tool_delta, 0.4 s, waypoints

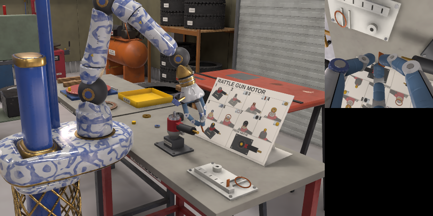R 144 446 1258, 33 94 -6, -27 15 95, 6, tips 0 -16 147, 8 4 147, -7 4 147. Base. Camera 637, 0 30 95, 100 0 0

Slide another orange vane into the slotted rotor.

R492593454489499422494t500500501i497500499m503500499 B500500500
